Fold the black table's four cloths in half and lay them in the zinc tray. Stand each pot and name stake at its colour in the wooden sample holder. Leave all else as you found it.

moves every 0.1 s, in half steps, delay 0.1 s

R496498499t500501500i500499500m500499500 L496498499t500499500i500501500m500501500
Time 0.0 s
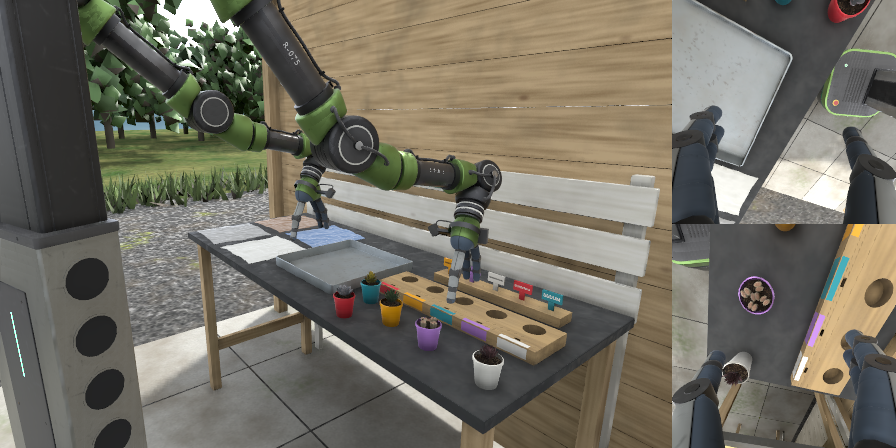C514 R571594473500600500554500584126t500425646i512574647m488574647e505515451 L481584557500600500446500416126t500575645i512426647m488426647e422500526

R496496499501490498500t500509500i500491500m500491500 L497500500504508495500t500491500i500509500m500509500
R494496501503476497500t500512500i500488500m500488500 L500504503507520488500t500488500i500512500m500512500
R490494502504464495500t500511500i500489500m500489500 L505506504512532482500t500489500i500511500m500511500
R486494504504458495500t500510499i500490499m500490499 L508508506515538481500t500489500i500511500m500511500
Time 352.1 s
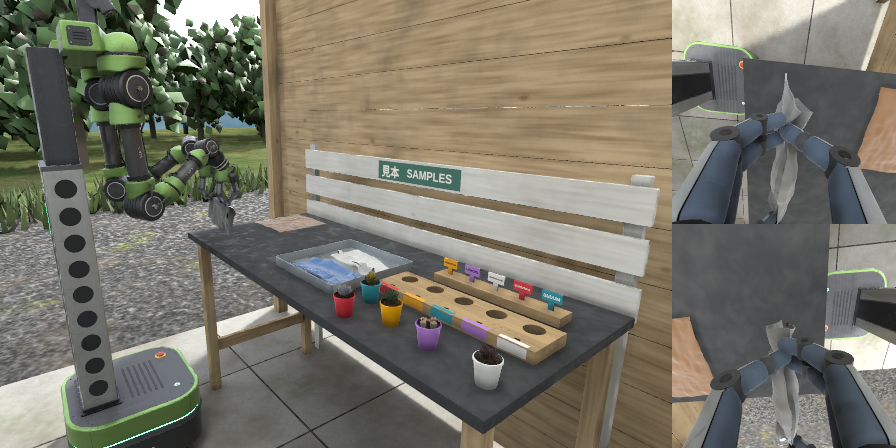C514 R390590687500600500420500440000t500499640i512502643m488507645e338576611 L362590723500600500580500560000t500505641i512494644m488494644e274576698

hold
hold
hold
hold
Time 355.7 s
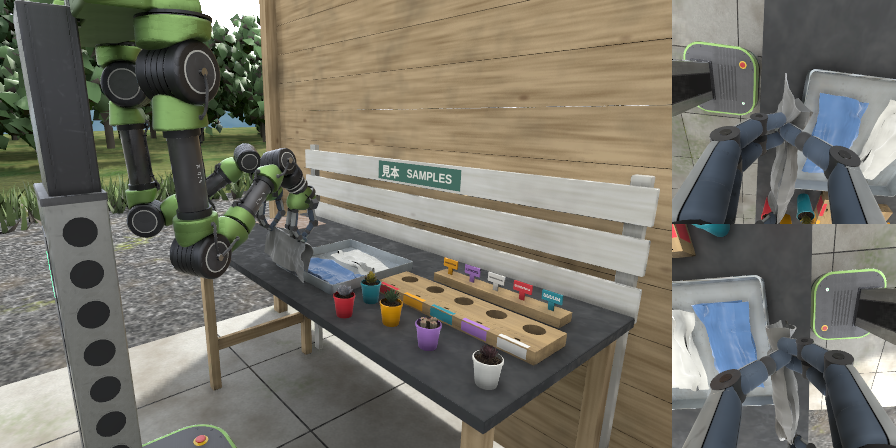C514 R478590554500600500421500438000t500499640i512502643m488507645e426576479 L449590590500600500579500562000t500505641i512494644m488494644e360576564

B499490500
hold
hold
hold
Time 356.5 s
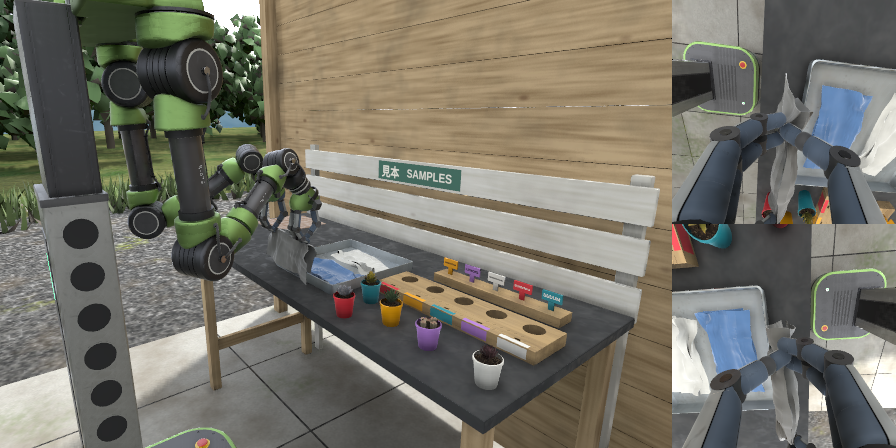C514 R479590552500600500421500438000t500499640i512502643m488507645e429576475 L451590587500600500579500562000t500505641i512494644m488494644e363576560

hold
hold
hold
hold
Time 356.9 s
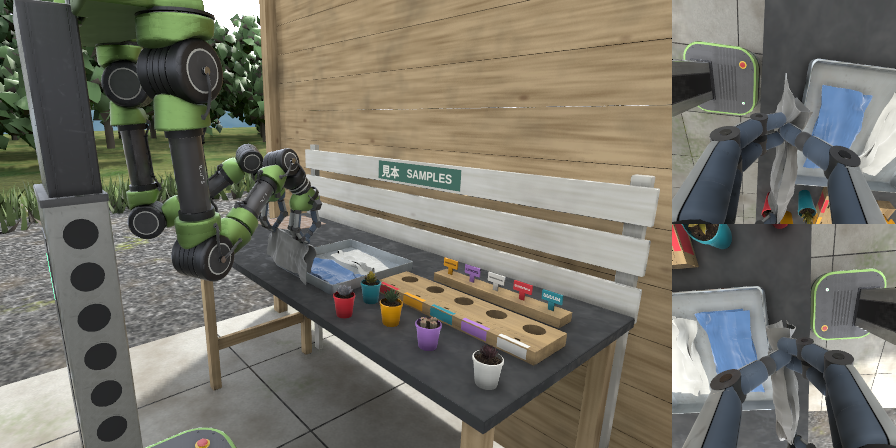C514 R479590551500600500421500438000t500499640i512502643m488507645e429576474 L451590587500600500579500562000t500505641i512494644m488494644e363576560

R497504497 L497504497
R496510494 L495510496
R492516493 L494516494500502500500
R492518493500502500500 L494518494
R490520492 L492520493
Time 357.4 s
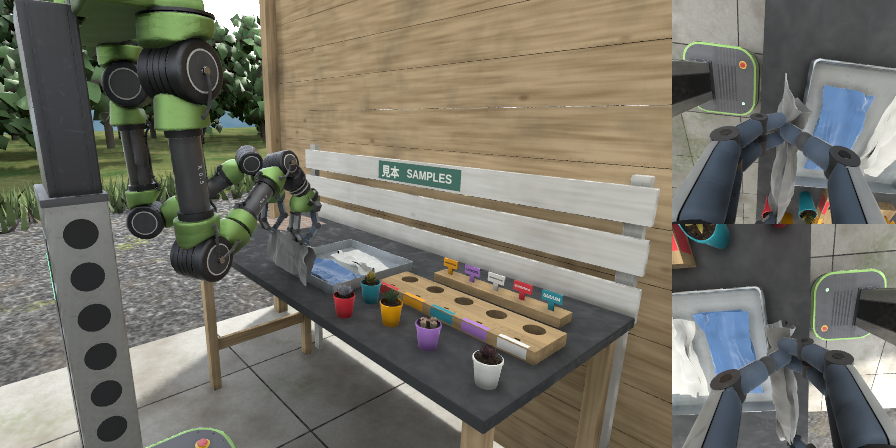C514 R479591551500600500421500438000t500499640i512502643m488507645e428576473 L450591587500600500579500562000t500505641i512494644m488494644e362576560

R492520493 L492522493
R491522490i500486492 L492522493500502500500
R491522490500502500500 L492524493
R491522490 L492524493
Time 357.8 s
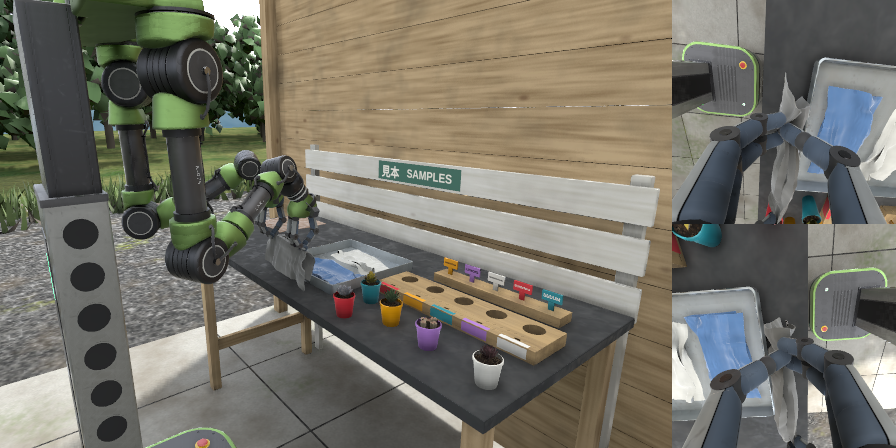C514 R477595550500600500421500439000t500499640i512502643m488507645e427576470 L449595586500600500579500561000t500505641i512494644m488494644e359576559

R490524492 L494524494
R493526496 L497526497
R498526499 L502526501
R505526504 L507524504
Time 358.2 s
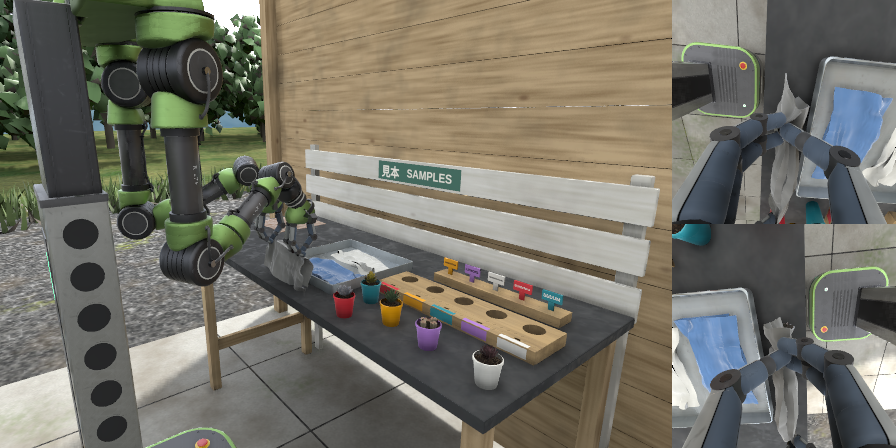C514 R476599549500600500420500440000t500499640i512502643m488507645e425576467 L448599585500600500580501560000t500505641i512494644m488494644e356576559

R511524506 L512520508
R516516510499500502500 L517512512500502500500
R520508515 L520508515499502502500
R523502518499500502500 L523502518
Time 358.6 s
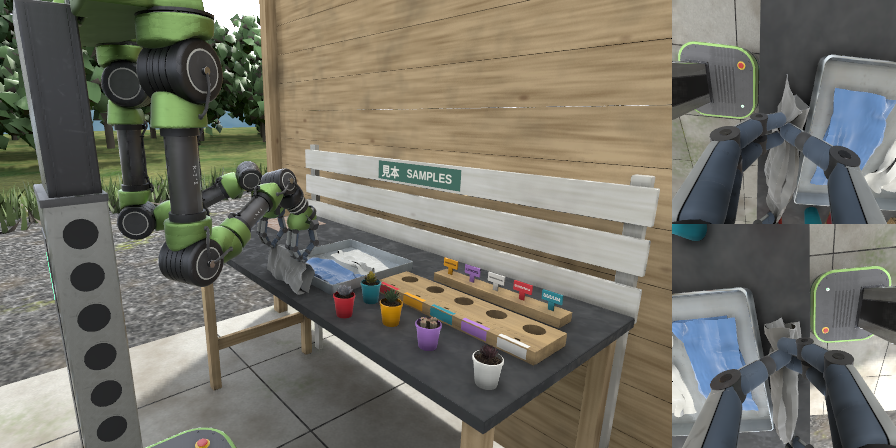C514 R478603550500600500420500440000t500499640i512502643m488507645e425576467 L450603586499600499580501560000t500505641i512494644m488494644e357576559

R525502519499500502500 L525502521499500502500
R527502520497500503500 L525500521499500502500
R527502520 L527502520497500503500
R527500520 L527500520
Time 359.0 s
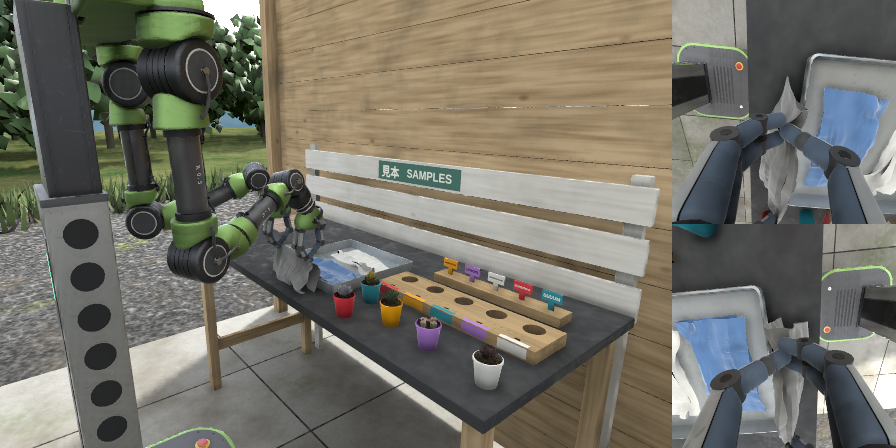C514 R482604553498600499420498440000t500499640i512502643m488507645e428576472 L454604590498600499580502560000t500505641i512494644m488494644e362576560

R525500519499500502500 L527502520
R527500520499500504500 L525502519499500504500
R527502520497500503500 L527502520499500504500
R527506522496500505500 L527504520496500507500
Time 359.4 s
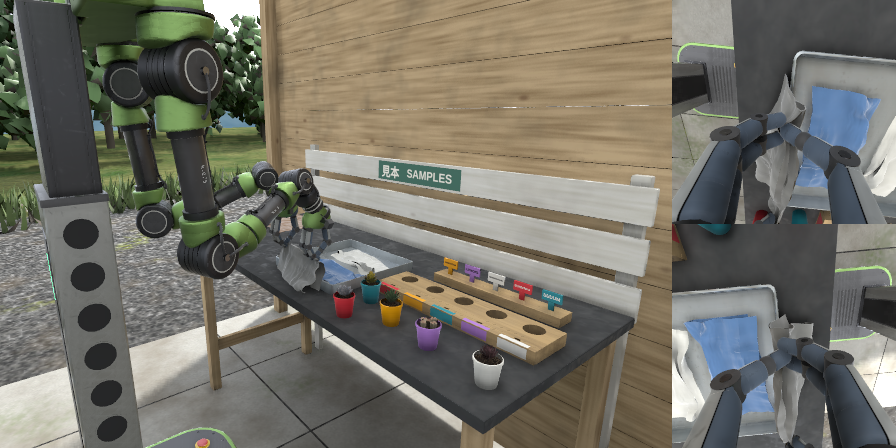C514 R487604557496600498420496440000t500499640i512502643m488507645e431576478 L459604593496600497580504560000t500505641i512494644m488494644e369576562

R525508521494500506500 L525506519494500506500
R518504515496500507500 L516506514496500507500
hold
L502500501
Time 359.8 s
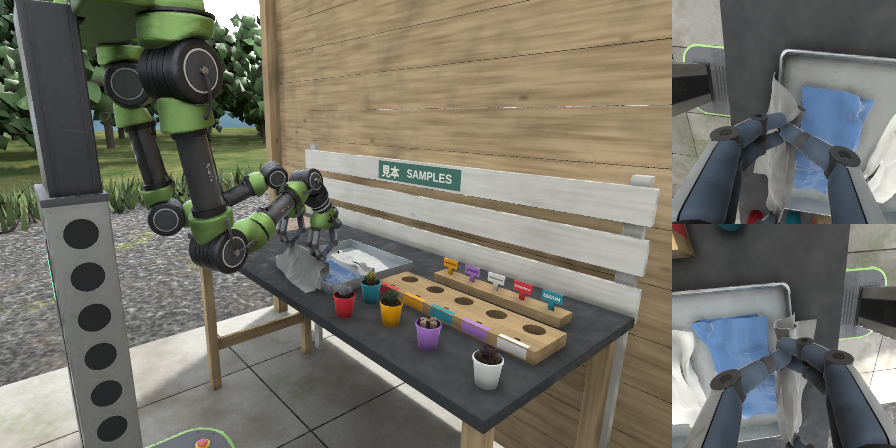C514 R491606560493600495420491440000t500499640i512502643m488507645e436575484 L464606596492600494580510560000t500505641i512494644m488494644e375575564

hold
hold
hold
R498500499
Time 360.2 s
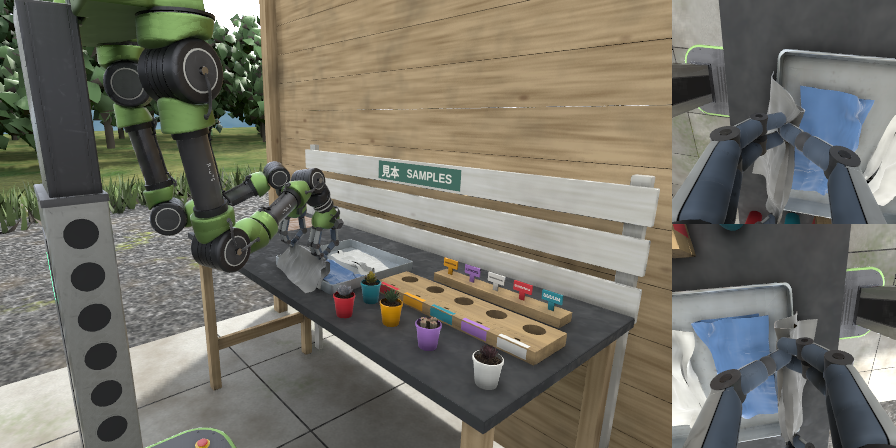C514 R492606560492600494421490440000t500499640i512502643m488507645e436575484 L464606597491599494580510560000t500505641i512494644m488494644e376575564

hold
hold
L498498499
hold
hold
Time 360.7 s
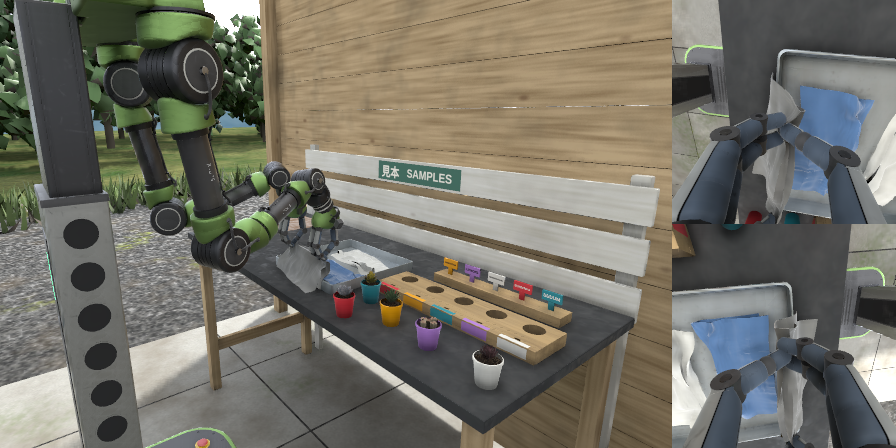C514 R491606560492600495421490440000t500499640i512502643m488507645e436575484 L464606597491599494580510560000t500505641i512494644m488494644e376575564

R509502505497500503500 L508504507497500503500
R519506513494500506500 L518506515494500506500
R527510520492500510500 L525510519492500510500
R529512520492500512500 L528510522492500510500
R527510520492500512500 L527510522492500510500
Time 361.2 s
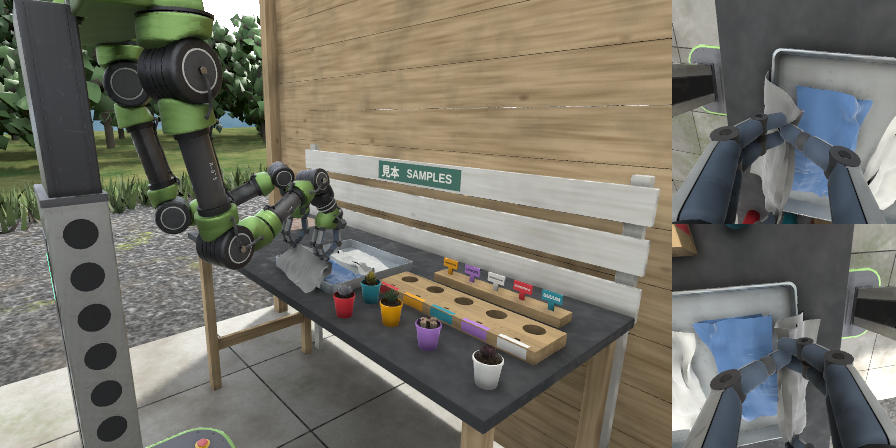C514 R494607562489599492421486440000t500499640i512502643m488507645e439574488 L466607598488599492579514559000t500505641i512494644m488494644e381574566

R525508519492500510500 L525508519492500510500
R521510518492500510500 L522510516492500512500
R520512515492500510500 L520512515492500512500
R520512515492500512500 L520512515490500511500
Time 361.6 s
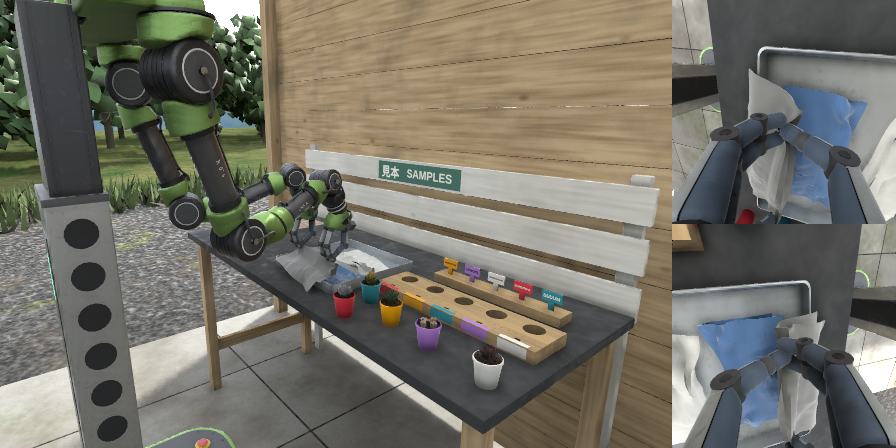C514 R498609565482598487422478441000t500499640i512502643m488507645e445571495 L471609602482597487578522558000t500505641i512494644m488494644e389571570

R520512515492500512500 L518514515490500509500
R520514515492500512500 L518514515492500510500
R519514513492500512500 L518512515492500510500
R517512512492500510500 L516512514492500512500
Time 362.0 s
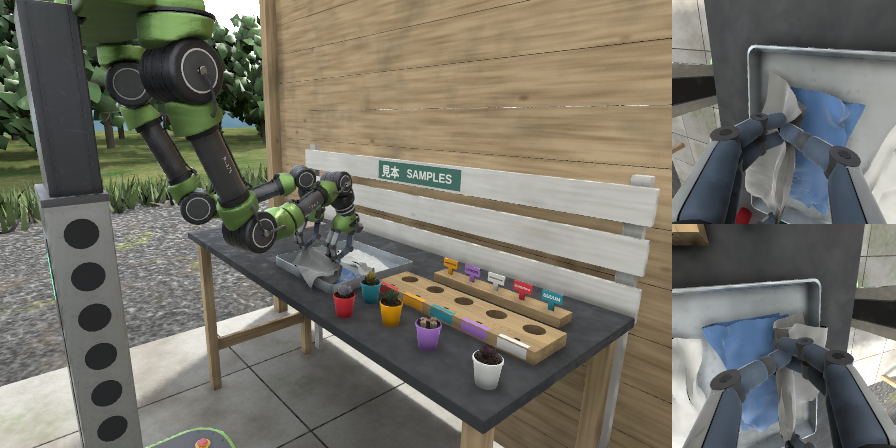C514 R502611568475595482424469443000t500499640i512502643m488507645e450568501 L474611604475595482576531557000t500505641i512494644m488494644e395569573

R517512512490500509500 L517512512492500512500
R517514512490500509500 L517514512492500510500
R519514513492500510500 L517514512492500510500
R517514512492500510500 L516516514492500510500
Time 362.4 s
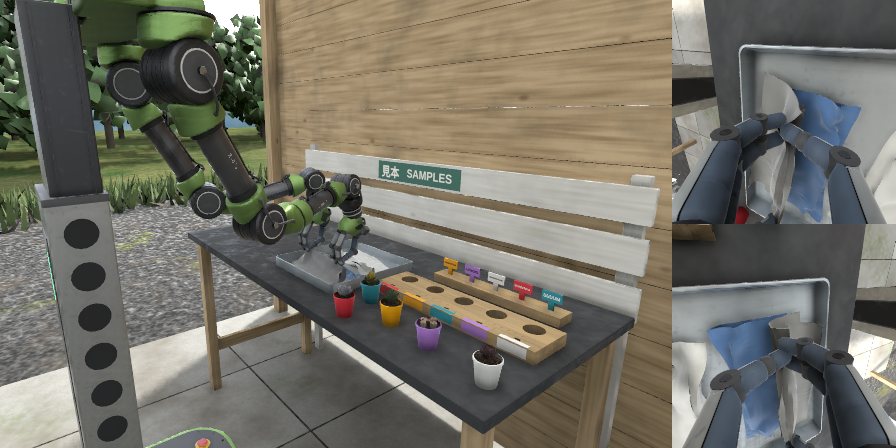C514 R505614570469592477426461445000t500499640i512502643m488507645e455564506 L477614607469592477574539555000t500505641i512494644m488494644e402565577

R517516512492500510500 L516514514492500510500
R515516513492500510500 L517514512493500508500
R515516511495500509500 L515514511493500508500
R515514511496500507500 L515514511496500507500
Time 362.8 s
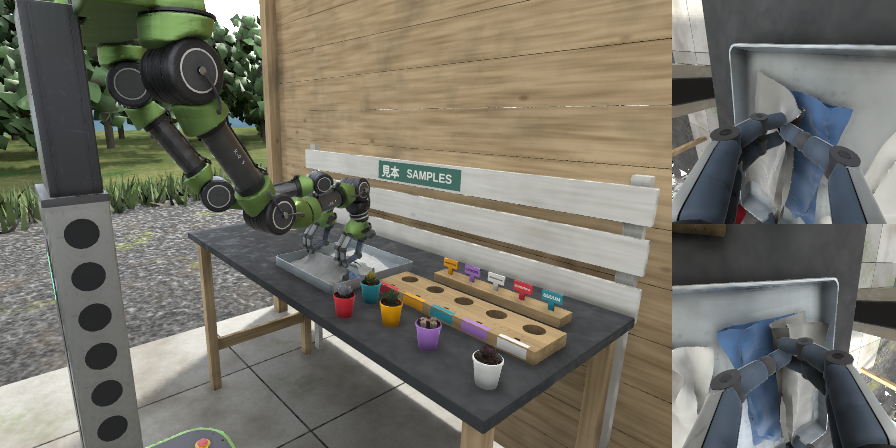C514 R508617573463589472429454447000t500499640i512502643m488507645e461560512 L480617609463589473571546553000t500505641i512494644m488494644e409560580

R515512511496500505500 L515512511496500505500
R515510511496500505500 L513512511497500503500
R515508511 L511510510497500503500
R514508509499500504500 L513508511
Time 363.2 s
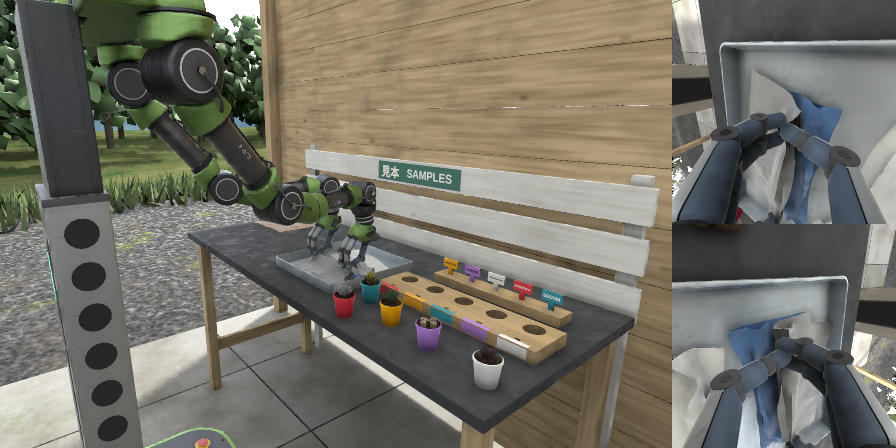C514 R511619575460586470431450448000t500499640i512502643m488507645e465555516 L483619611460586470569550552000t500505641i512494644m488494644e414556583

R510508508 L512506508499500502500
R507504504 L507504504499498502500
R502502501
hold
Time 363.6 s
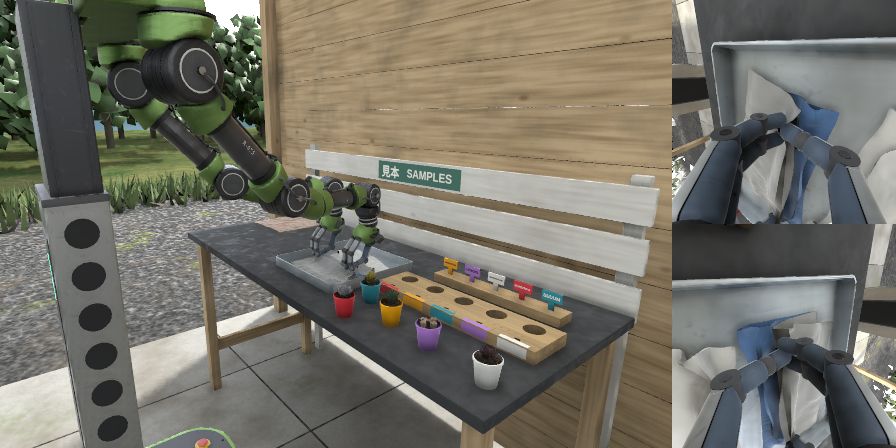C514 R513621576458585469432448448000t500499640i512502643m488507645e468551519 L485621613458585469568552551000t500505641i512494644m488494644e418552585

L498498499
hold
R498498499498500499500
hold
hold
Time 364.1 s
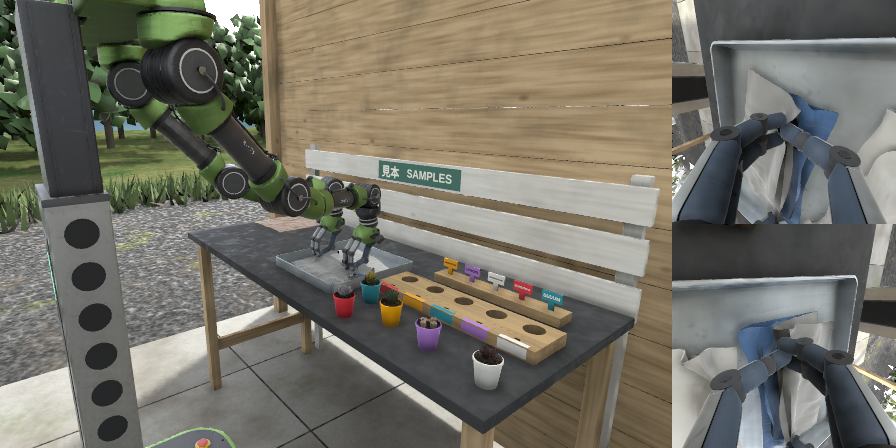C514 R513621577458585469432448449000t500499640i512502643m488507645e468551519 L486621613458585469568552552000t500505641i512494644m488494644e418552586

R499498497
R501498498 L498498499
R502498501 L500498500
R505498504 L502498501
R505500504 L503498503500502500500
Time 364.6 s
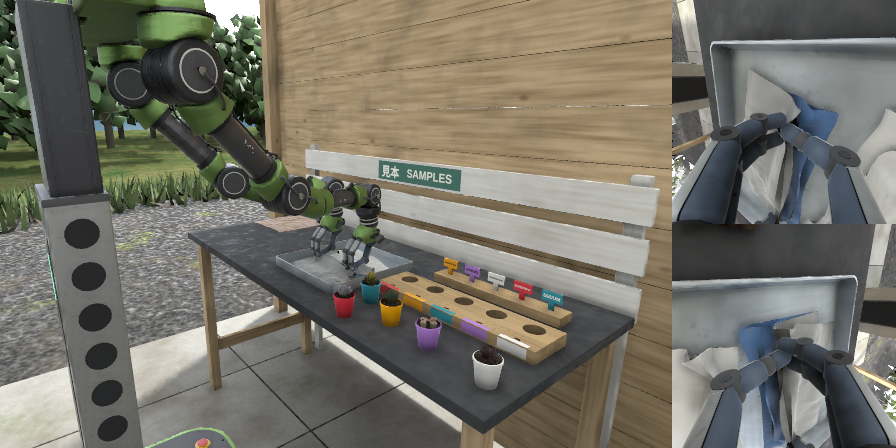C514 R514621577458585469432448449000t500499640i512502643m488507645e469551520 L486621613458585469568552552000t500505641i512494644m488494644e419552586

R507500504 L505500504
R507500504 L504500506
R508498507 L507498504
R508500507 L505498504
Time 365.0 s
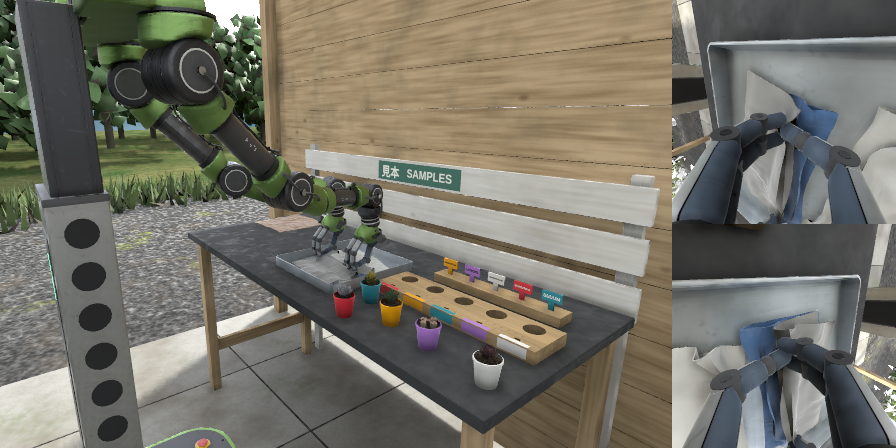C514 R515621578458585468432448449000t500499640i512502643m488507645e470548522 L487621614458585469568552551000t500505641i512494644m488494644e420550586

R509500505 L505498504
R509498505 L504498506
R509498505 L504498506
R506500506 L505498504
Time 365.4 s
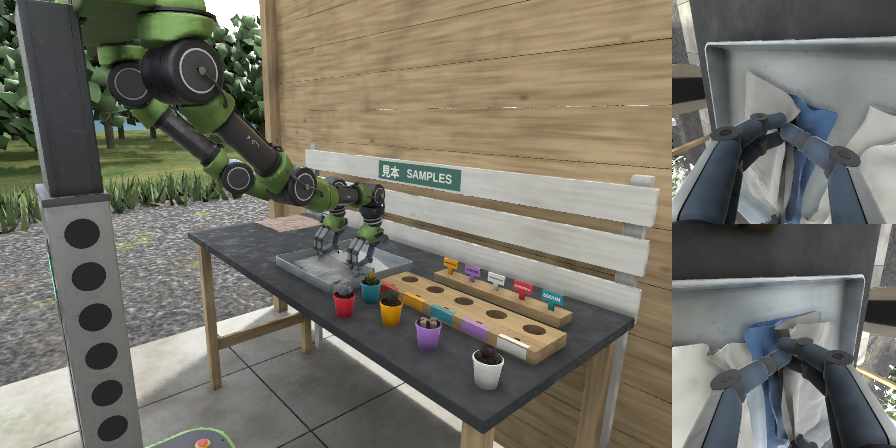C514 R517621579458585468432448449000t500499640i512502643m488507645e472545524 L488621615458585469568552551000t500505641i512494644m488494644e422549587

R506498506 L503498503
R505498504 L503498503
R504498501
hold
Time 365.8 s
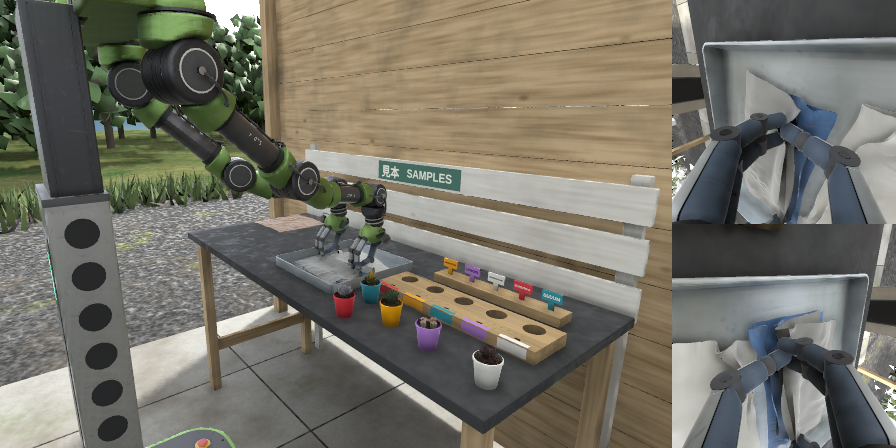C514 R518622581458585468432448449000t500499640i512502643m488507645e474542526 L489621616458585469568552551000t500505641i512494644m488494644e423547588

hold
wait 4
R497496497 L496496499
hold
hold
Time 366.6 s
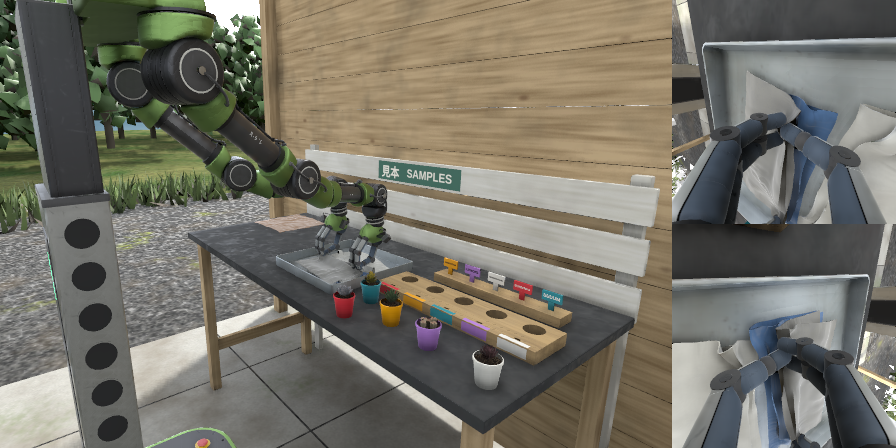C514 R519622581458585469432448449000t500499640i512502643m488507645e475542526 L489621616458585469568552551000t500505641i512494644m488494644e423547588

hold
Rt500517489
Rt500510495i500493496m500488494 Lt500487493i500510495m500512495
Rt500494502i500506501m500501499 Lt500502500i500498500m500499500
Rt500483505i500515503m500510501 Lt500513504i500489502m500489502
Rt500481506i500514503m500512502 Lt500515504i500488502m500487502
Rt500485504m500510502 Li500490502m500489502
